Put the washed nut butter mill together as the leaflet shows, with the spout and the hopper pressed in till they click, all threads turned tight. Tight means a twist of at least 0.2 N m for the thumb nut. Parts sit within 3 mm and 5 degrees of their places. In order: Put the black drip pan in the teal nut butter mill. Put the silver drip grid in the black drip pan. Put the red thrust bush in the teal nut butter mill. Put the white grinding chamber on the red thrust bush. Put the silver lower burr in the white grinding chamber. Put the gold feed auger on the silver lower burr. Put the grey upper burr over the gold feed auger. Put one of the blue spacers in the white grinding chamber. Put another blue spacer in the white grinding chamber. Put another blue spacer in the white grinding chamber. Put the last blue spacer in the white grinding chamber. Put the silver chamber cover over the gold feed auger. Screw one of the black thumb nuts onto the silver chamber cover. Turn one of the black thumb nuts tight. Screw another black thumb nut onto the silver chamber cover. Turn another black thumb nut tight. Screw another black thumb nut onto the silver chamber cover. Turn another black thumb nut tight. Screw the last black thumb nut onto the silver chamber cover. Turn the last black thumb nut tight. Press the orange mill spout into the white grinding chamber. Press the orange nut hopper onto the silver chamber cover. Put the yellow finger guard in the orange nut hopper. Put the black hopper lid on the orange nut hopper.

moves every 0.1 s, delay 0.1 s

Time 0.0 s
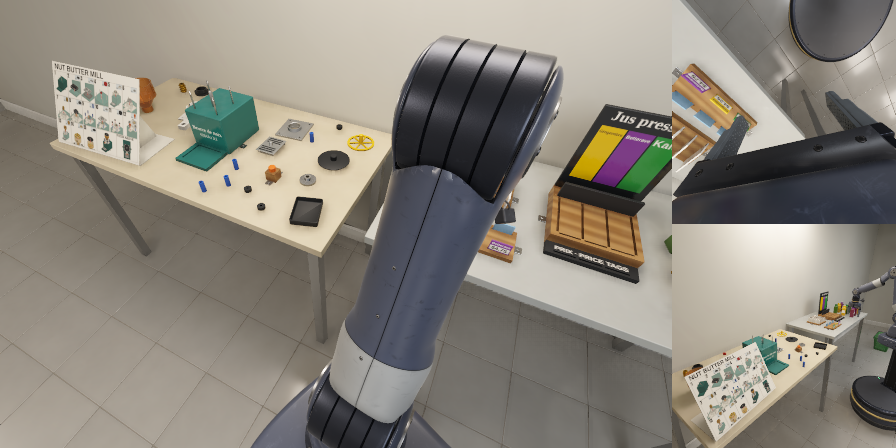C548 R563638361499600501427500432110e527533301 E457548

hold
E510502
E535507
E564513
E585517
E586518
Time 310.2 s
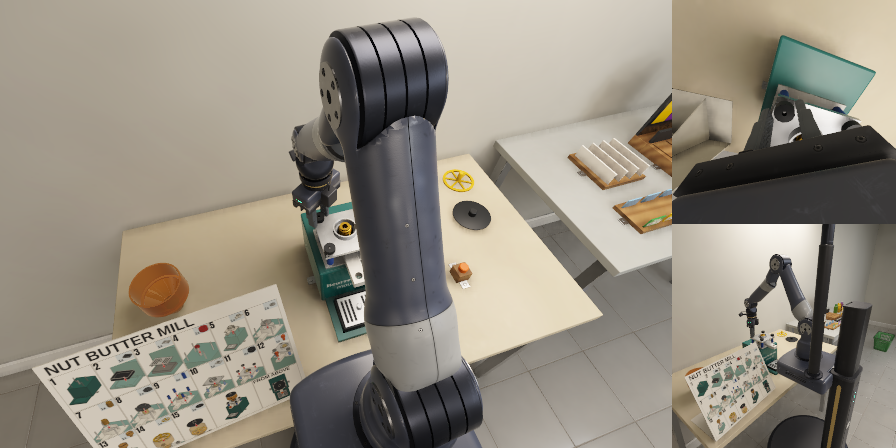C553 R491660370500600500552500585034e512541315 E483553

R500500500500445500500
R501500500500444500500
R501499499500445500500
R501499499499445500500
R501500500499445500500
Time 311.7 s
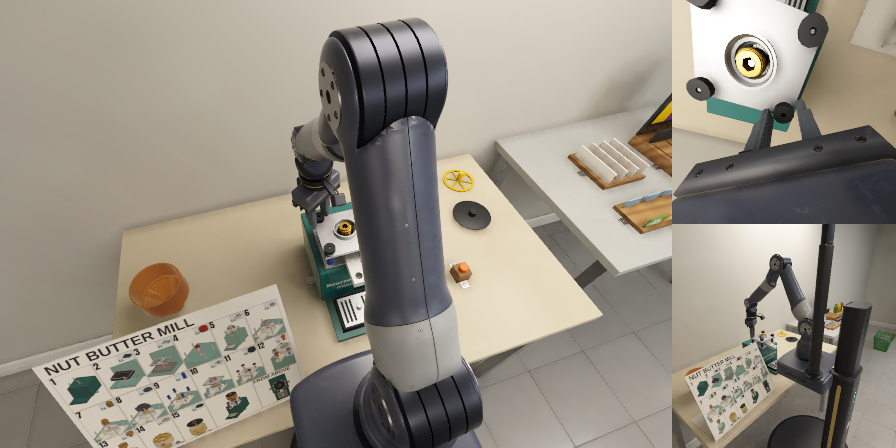C553 R491660370500600500447500415034e512541315 E483553

R501499499500445500500
R500499499500445500500
R500500499500445500500
R501500500500445500500
R501499499500445500500
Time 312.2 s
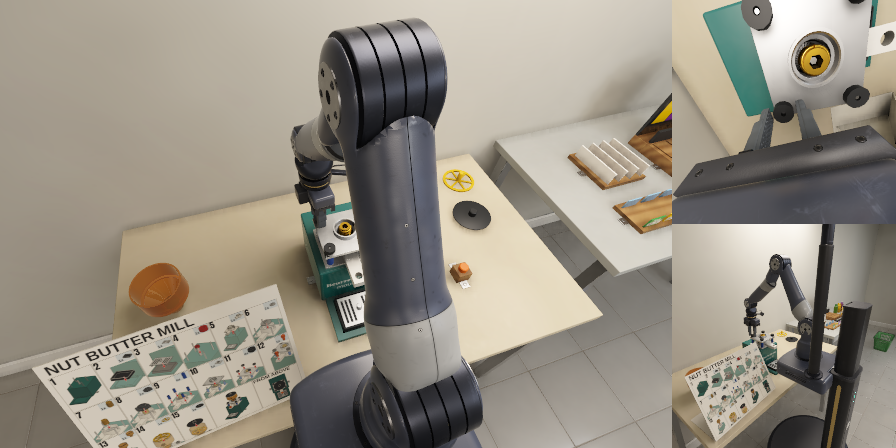C553 R491660370500600500546500411034e512541315 E483553

R501499499500445500500
R501500499500445500500
R501500500500445500500
R501499500499449500500
R500499500500469500500
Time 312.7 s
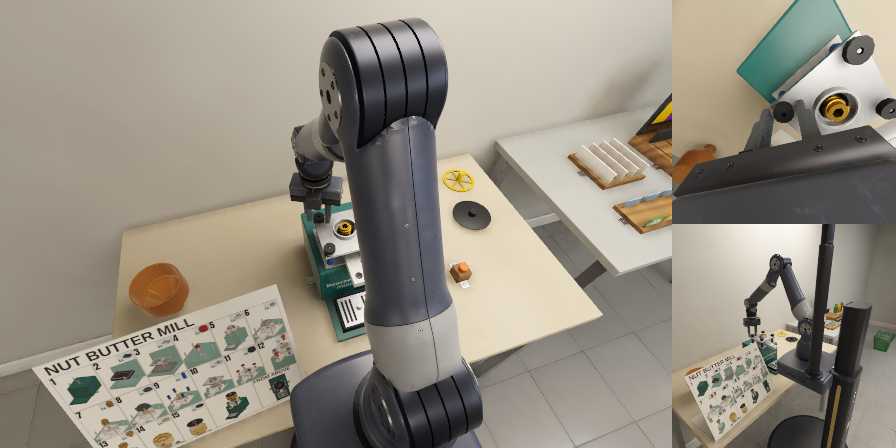C553 R491660371500600500600500494034e512541315 E483553

R500500499500488500500
hold
R501499500500500500487
R501499500
hold
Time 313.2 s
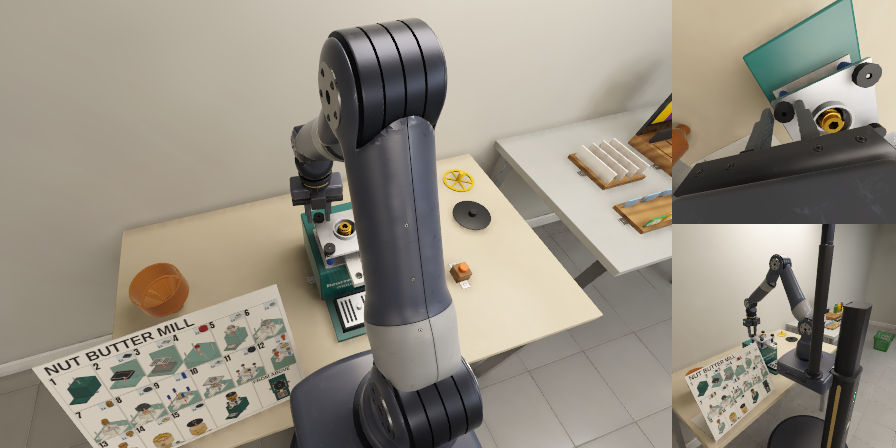C553 R491660371500600500599500514028e512541315 E483553

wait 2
R501499499500501500494
hold
R501499499500500500500
hold
R501499499500504500500
